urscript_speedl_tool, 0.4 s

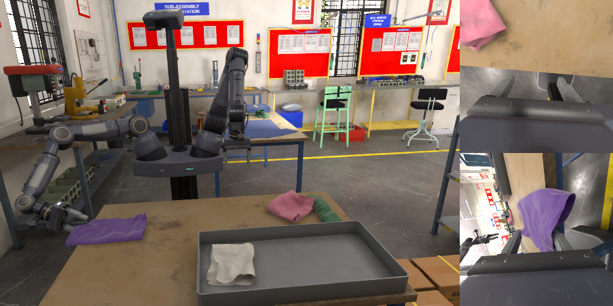R -602 629 1027, 91 41 -5, -41 91 2, 63. L 21 468 1254, 0 100 0, -100 0 -9, 90. Base. Camera 665, -1 32 95, 100 3 0

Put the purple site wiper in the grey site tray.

speedl(in_tool([-0.001, 0.019, -0.004, 0.00, 0.00, 0.00]), a=5) # right
rq_move(152) # right
speedl(in_tool([0.000, 0.000, 0.000, 0.00, 0.00, 0.00]), a=5) # left
rq_move(47) # left
set_base([0.000, 0.000, 0.000])
